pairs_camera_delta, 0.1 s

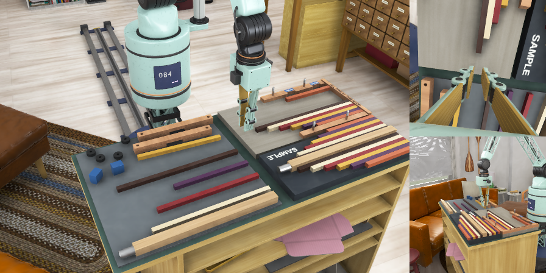R 141 -49 1441, 1 78 62, 44 56 -70, 20. Camera 927, 0 -79 -61

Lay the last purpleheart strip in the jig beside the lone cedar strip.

position x=-37 y=+25 z=-32 rotation rx=-0.8 ry=-0.4 rz=+0.7
